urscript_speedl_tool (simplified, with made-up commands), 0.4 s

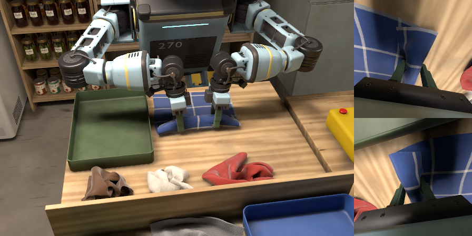R -1 809 986, 10 99 -11, -14 12 98, 37. L 120 807 1005, -9 99 -13, 14 -11 -98, 39. Base. Camera 832, -1 62 78, 100 1 0

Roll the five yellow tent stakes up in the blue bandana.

right: speedl(in_tool([-0.002, -0.009, -0.026, 0.56, 0.00, -0.05]), a=5)
right: rq_move(191)
left: speedl(in_tool([-0.005, 0.007, -0.026, -0.57, 0.00, 0.05]), a=5)
left: rq_move(186)
set_base([0.000, 0.000, 0.000])
